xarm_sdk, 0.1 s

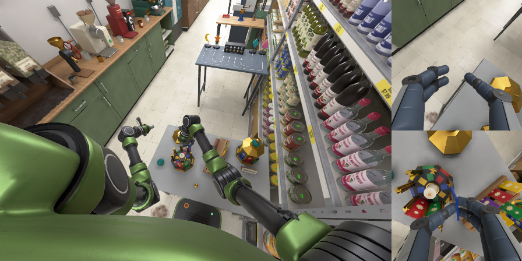R 476 176 210, 12 -13 -98, 73 -66 18, 0, tips 0 -7 143, 12 6 146, -12 6 146. L 510 512 211, 51 35 -79, 59 -81 2, 27, tips 0 23 146, 12 -22 147, -12 -21 147. Base. Camera 101 22 1006, 52 15 -84, 27 -96 0
right.set_servo_cartesian([475.7, 176.1, 210.1, 169.9, 0.8, 47.7])
right.set_gripper_position(0)
right.move_thumb(0.0, -7.3, 143.1)
right.move_index(11.5, 6.4, 145.8)
right.move_middle(-11.5, 6.1, 146.2)
left.set_servo_cartesian([510.3, 512.0, 211.2, 178.5, -38.2, 36.9])
left.set_gripper_position(184)
left.move_thumb(0.0, 22.7, 145.6)
left.move_index(11.5, -22.0, 146.6)
left.move_middle(-11.5, -21.4, 146.5)
base.move(0.0, 0.0, 0.0)

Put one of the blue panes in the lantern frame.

right.set_servo_cartesian([476.1, 175.9, 163.2, 169.9, 0.7, 47.7])
right.move_thumb(0.0, 27.8, 117.1)
right.move_index(11.5, -26.5, 122.8)
right.move_middle(-11.5, -28.8, 121.3)
left.set_servo_cartesian([510.4, 512.0, 211.2, 178.5, -38.2, 36.9])
left.set_gripper_position(186)
left.move_thumb(0.0, 23.0, 145.7)
left.move_index(11.5, -22.3, 146.7)
left.move_middle(-11.5, -21.7, 146.6)
base.move(-0.1, 0.0, 0.0)
